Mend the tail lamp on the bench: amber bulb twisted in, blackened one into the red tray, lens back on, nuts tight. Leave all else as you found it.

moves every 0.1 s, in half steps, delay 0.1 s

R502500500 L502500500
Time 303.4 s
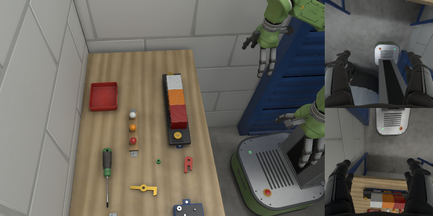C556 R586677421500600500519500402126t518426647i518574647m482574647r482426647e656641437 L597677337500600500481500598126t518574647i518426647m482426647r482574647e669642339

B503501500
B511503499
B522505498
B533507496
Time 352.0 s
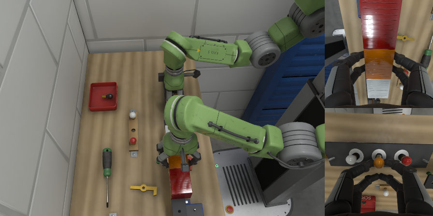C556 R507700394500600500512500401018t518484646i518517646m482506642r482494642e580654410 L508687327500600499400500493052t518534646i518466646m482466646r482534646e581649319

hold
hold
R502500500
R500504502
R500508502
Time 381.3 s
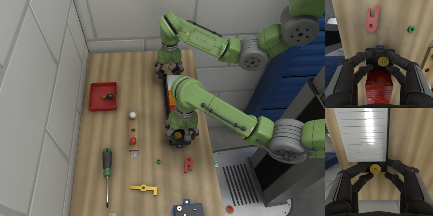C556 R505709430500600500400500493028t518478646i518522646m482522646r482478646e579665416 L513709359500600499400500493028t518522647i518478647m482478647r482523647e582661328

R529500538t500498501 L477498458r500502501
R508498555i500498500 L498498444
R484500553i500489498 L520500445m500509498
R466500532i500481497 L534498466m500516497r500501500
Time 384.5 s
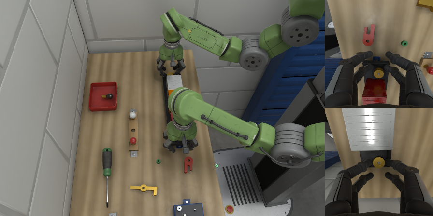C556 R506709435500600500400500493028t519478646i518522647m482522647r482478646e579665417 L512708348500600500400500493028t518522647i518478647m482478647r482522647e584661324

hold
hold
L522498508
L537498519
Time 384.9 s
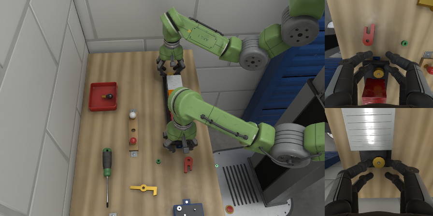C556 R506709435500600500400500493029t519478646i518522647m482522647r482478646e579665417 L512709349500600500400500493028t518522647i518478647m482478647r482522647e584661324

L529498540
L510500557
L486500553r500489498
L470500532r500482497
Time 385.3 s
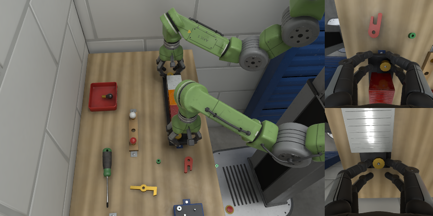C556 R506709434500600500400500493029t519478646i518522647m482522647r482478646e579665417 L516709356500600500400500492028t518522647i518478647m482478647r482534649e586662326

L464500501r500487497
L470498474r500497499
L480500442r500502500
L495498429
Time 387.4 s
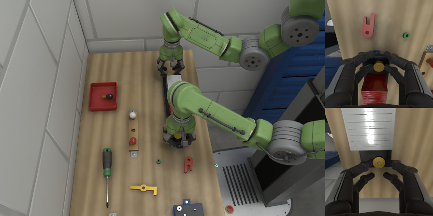C556 R506709435500600500400500493023t519481647i518520647m482518647r482482646e579665417 L512709354500600500400500493019t518518647i518482647m482480647r482520647e582661326

Rr500504500 Lt500492496i500513495m500515494r500484494
R502500498500506500500t500508498i500488497m500491497r500508497 L502500498500506500500t500481490i500528484m500532484r500467484
R506498498500518500500t500522491i500469487m500474486r500526487 L500498498500518500500t500471482i500541471m500546470r500454470
R508498499500528500500t499534482i500455473m500461472r500539473 L498498498500528500500t500476484i500533475m500547468r500452467
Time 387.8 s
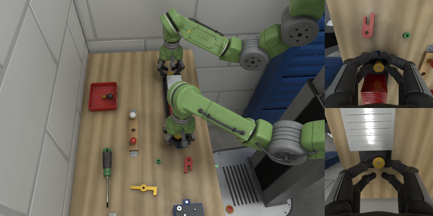C556 R506709435500600500400500494024t519480647i518520646m482512646r482487646e579665417 L512709354500600500400500494000t518508643i518495642m482482646r482519646e582661326

R508498499502530500500t500536479i500453468m500464472r500536473 L498498500500530500500t500482490i500525484m500540476r500458475
R506498498502532500500t500536479i500452467r500535474 L498498500500530500500t500489494i500515491m500533483r500466482
R506498498500532500500 L498498500502532500500t500496497i500507496m500524489r500475489
R506498500500526502500t501519492i500472487m500481489r500519489 L498498500502526500500t500498498i500504498m500522491r500477491
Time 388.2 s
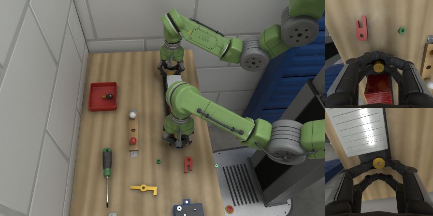C556 R507709435501600500401500514020t517482646i518519646m482504642r482495642e580666417 L511709354500600499401501514000t518507642i518497640m482483646r482518646e582660327

Rt500499500i500499500m500499500r500501500 Lt500505501i500494502m500512496r500487496
Rt499498500i500501500m500501500r500499500 Lt500514503i500482505m500500499r500499499
Rt499498500i500501500m500501500r500499500 Lt500516504i500479506m500496500r500504500
Rt500498500i500501500m500501500r500499500 Lt500512503m500496500r500504500
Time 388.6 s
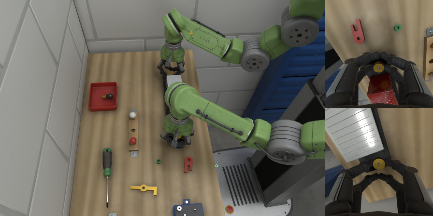C556 R507709434500600500403500525024t518481646i518520647m482506643r482493643e580666417 L510709354500600500403500525005t518513643i518492642m482481646r482519647e581660327

Rt500498500i500502500m500502500r500498500 Lt500504502i500492502m500497501r500503500
Rt500498500 Li500498500
R502490498t500496500i500504500m500507501r500493501 L502492498t500503500i500496500m500496500r500504500
R502478498t500496500i500504500m500514502r500487502 L502480498i500497500
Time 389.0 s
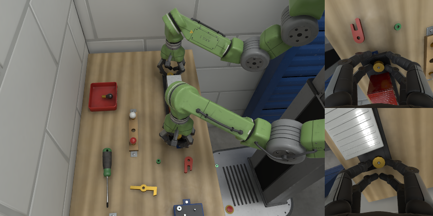C556 R508709435500600500403500526028t517478646i518523647m482508643r482491643e580666417 L510709354500600500403500526032t518524647i518476647m482477647r482523647e581660327

R500458500t501497500i500503500m500515503r500486503 L504458496m500497500
R500434506m500512503r500489503 L505432490
R497418518t501497500i500503500m500510502r500491502 L507416480t500505500i500494500m500494500r500506500
R494414528t500491500i500508500m500512501r500488501 L510416469t500510500i500489500m500489500r500511500
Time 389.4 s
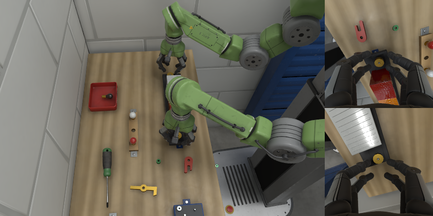C556 R507701435500600500403500525036t518474646i518526647m482522646r482478646e579663417 L511701353500600500403500526038t518527646i518473647m482474647r482526647e581657327

R494428528t500486500i500513500m500515500r500485500 L512430467t500515500i500485500m500484500r500516500
R496448522t500483500i500517500m500518500r500482500 L510450475t500517500i500482500m500482500r500518500
R497470512t500482500i500519500m500519500r500481500 L505470484498500500500t500517500i500482500m500482500r500518500
R500486504t500486500i500516500m500516500r500484500
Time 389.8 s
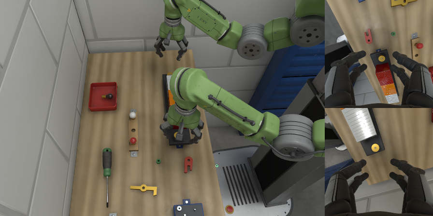C556 R506687441500600500403500525060t518461647i518537647m482537647r482463647e575652419 L512687348500600500403500525066t518542646i518459647m482460647r482540647e581650325

hold
hold
hold
L504498498
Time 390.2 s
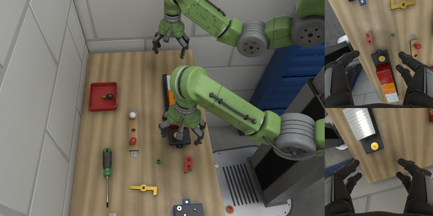C556 R506685442500600500403500525089t518447647i518553647m482552647r482448647e574651420 L512685347500600500403500526090t518553646i518447647m482448647r482552647e581649325

hold
hold
hold
hold
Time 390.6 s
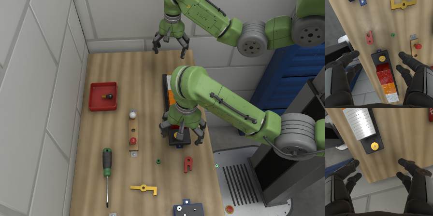C556 R506685442500600500403500525090t518447647i518553647m482553647r482447647e574651420 L512685347500600499403500526090t518553646i518447647m482448647r482552647e581649325

hold
R502498498
hold
hold
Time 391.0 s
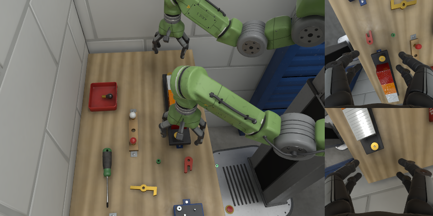C556 R506685442500600500403500525090t518447647i518553647m482553647r482447647e574651420 L512685347500600499403500526090t518553646i518447647m482448647r482552647e581649325

hold
hold
hold
hold
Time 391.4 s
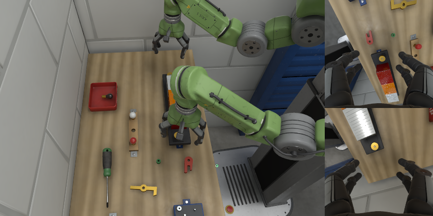C556 R506685442500600500403500525090t518447647i518553647m482553647r482447647e574651420 L512685347500600499403500526090t518553646i518447647m482448647r482552647e581649325

done
